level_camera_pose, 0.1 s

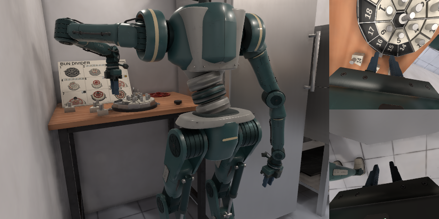R 535 689 1090, -11 97 22, 90 0 43, 30. L -269 159 1164, 1 100 0, 57 -1 -82, 30. Base. Camera 1131, -1 22 98, 100 4 0
R634672522489597522590500543030 L433540541501600500557499418030 B500500500

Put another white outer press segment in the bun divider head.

L417540548500600500557500418030
